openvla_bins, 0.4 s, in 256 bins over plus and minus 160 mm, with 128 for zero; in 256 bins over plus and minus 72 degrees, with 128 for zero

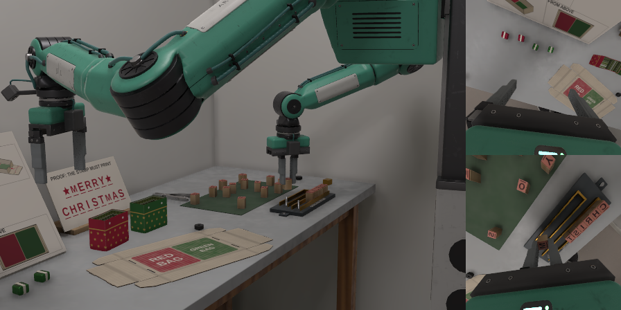R 152 68 1790, 0 98 20, 95 -7 32, 20. L -319 28 1195, 1 98 19, 35 -18 92, 110. Base. Camera 486, -1 -98 -19

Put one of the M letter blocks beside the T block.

159 130 119 128 191 140 0 128 128 128 128 128 128 255 128 128 128
